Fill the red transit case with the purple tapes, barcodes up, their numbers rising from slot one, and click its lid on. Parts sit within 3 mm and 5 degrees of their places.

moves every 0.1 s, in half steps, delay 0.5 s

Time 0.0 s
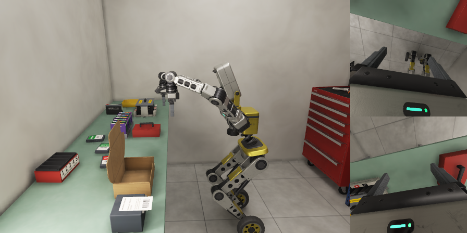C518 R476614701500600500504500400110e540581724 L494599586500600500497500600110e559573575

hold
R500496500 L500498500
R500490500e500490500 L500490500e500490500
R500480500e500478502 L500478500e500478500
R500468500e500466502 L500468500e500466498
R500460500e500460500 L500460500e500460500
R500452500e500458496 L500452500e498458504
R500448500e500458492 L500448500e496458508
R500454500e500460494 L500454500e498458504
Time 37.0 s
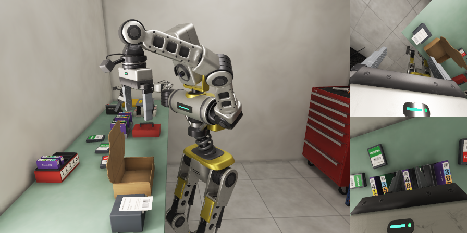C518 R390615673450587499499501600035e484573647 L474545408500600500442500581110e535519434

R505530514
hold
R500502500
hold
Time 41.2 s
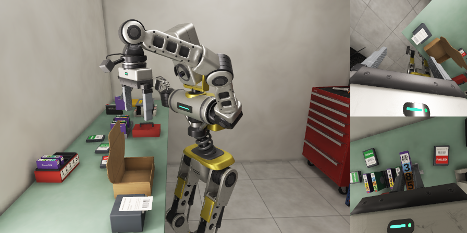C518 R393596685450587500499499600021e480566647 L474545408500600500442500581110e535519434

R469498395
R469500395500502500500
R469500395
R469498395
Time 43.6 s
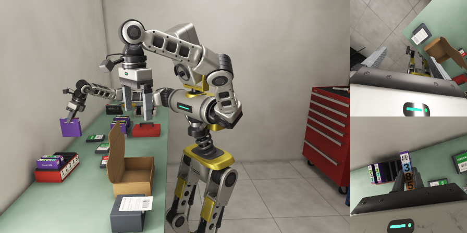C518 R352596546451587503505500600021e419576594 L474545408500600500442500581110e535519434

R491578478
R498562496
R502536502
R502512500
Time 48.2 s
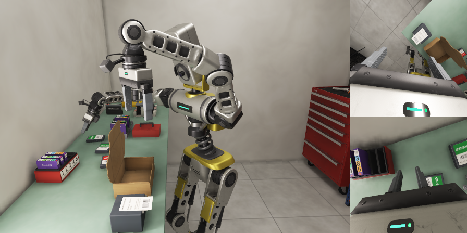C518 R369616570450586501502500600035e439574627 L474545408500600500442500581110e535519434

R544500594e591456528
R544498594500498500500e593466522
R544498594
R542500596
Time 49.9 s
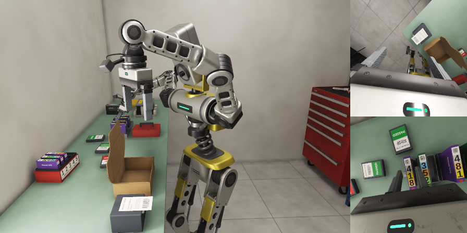C518 R397623631450586500499500600035e492554645 L474545408500600500442500581110e535519434

R502540500500498500500
R502524500
hold
hold
R500500500498500500478
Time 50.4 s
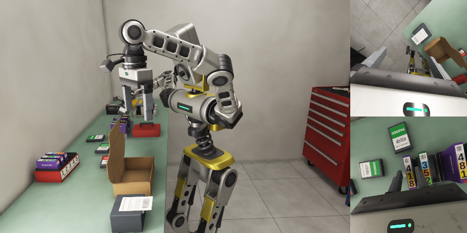C518 R397629631450587500499500600035e490555646 L474545408500600500442500581110e535519434

R500500500
hold
hold
hold
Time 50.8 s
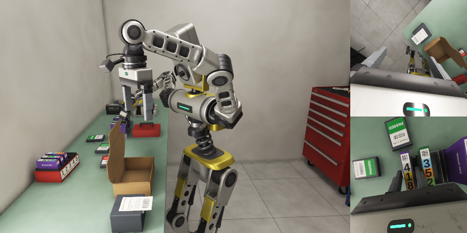C518 R397633631450587499498499600035e489555646 L474545408500600500442500581110e535519434

hold
R500470500
R500438500
R500412500e528488497
R500400500e522488495
R500394498500500500500e518486495
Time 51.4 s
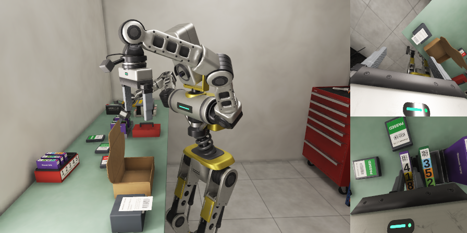C518 R397633631450587498498500600022e489555646 L474545408500600500442500581110e535519434

R496398494e510486496
R483418469
R469442441500502500500
R458470420
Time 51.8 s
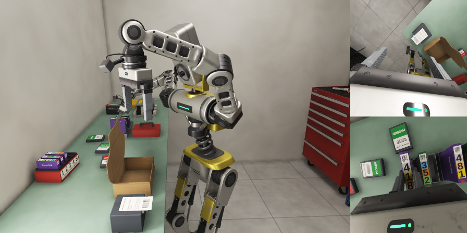C518 R397619631450587499498500600022e494552645 L474545408500600500442500581110e535519434

R454492412500502500500
R454500408500502502500
R454500406500502502500e411518488
R454500406500502500500
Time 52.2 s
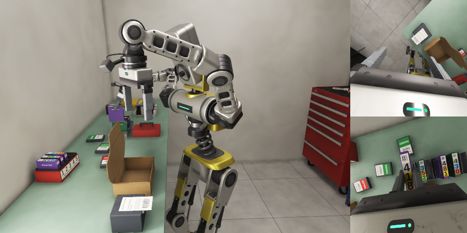C518 R395599626450587499498500600022e491548644 L474545408500600500442500581110e535519434

R452498408
R452498408
R452498408500502502500
R454500410498504502500e389622437
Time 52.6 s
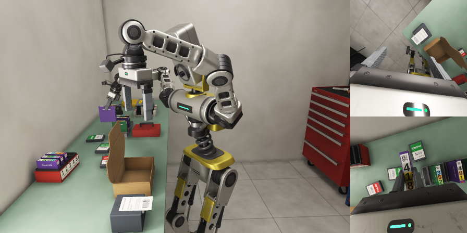C518 R385597607450587500500500600022e473549642 L474545408500600500442500581110e535519434

R454500412e396616415
R454498410e409586398
R454494404500500502500e423554393
R456498404500502502500
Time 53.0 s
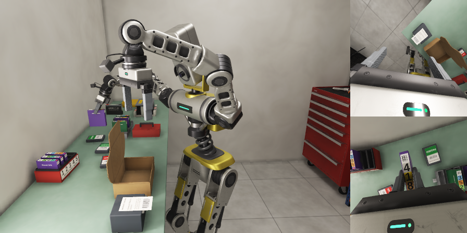C518 R375597586451587501501499600022e449563634 L474545408500600500442500581110e535519434

R456498404500502502500
R454500406
R454500406500502500500
R454502406
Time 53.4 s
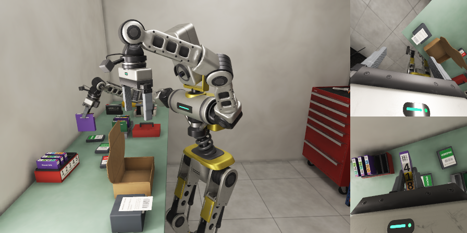C518 R364597567451587501503500600022e429583614 L474545408500600500442500581110e535519434

R456508410e482476415
R465540434e494494446
R478570459498500502500e501520474
R489578482
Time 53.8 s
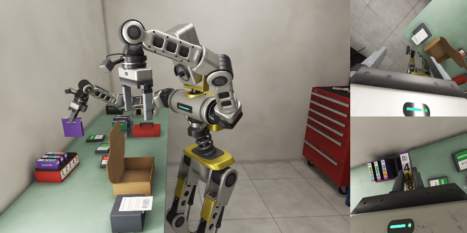C518 R354597546451587502505500600022e419585590 L474545408500600500442500581110e535519434

R496562496
R500536500
hold
hold
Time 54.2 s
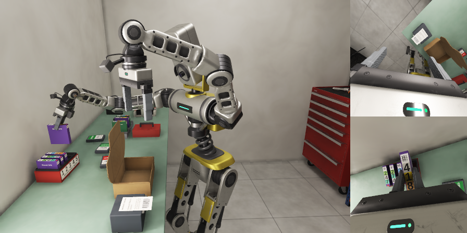C518 R346603529451587503506500600022e417584577 L474545407500600500442500581110e535519434

R500500502
hold
hold
R502504500
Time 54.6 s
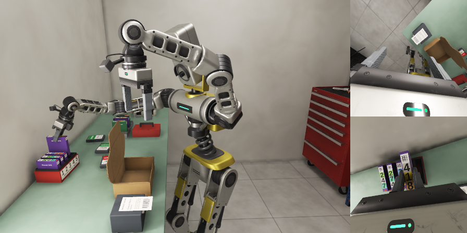C518 R345614527450587503506500600022e418588578 L474545408500600500442500581110e535519434

R502512500
R502516500
R502520500
R500532500
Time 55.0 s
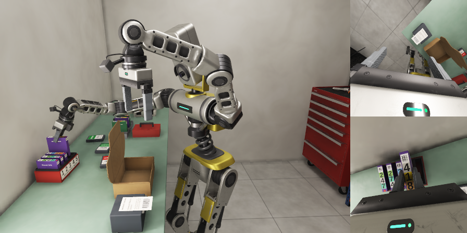C518 R345614528450587503506500600022e418588578 L474545408500600500442500581110e535519434

R500546500
R500570500
R500590500
R498592500502500496500
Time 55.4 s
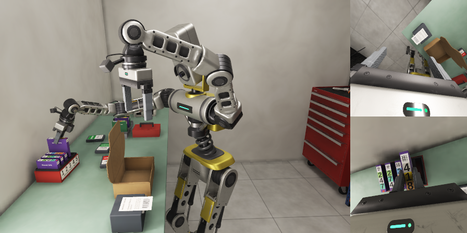C518 R345617528450587503506500600022e418590578 L474545408500600500442500581110e535519434

R498584500
R498560502
R500538502
hold
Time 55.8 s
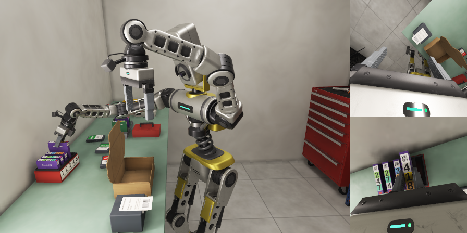C518 R345624528449586502506501600022e419594580 L475545408500600500442500581110e535519434

hold
R500520500
R498504500504500496510
R498500500504500496505
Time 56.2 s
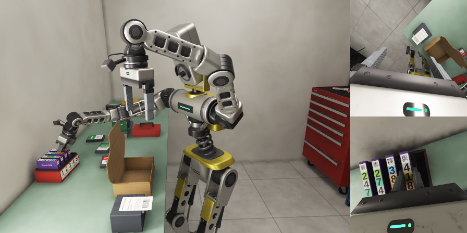C518 R345633527449586502506501600022e420596580 L475545408499600500442500581110e535519434

R500496500
R502470500
R502440504
R507426522
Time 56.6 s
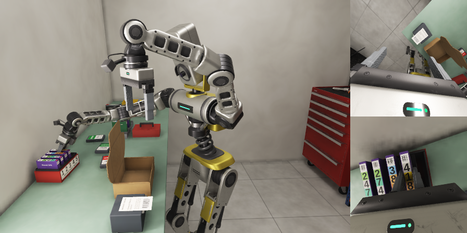C518 R345633528449586502506501600026e420596580 L474545408500600500442500581110e535519434

R516432545500498500508
R525456571
R534486591
R536500596
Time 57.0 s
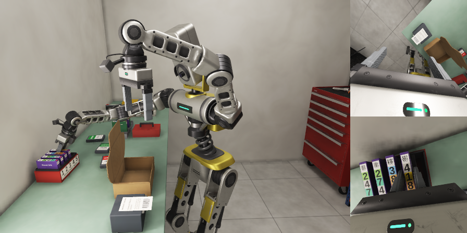C518 R345628528450587503506500600027e419593579 L474545408500600500442500581110e535519434

R536502596500498500500
R536500596
R537500598
R537500598500498498500
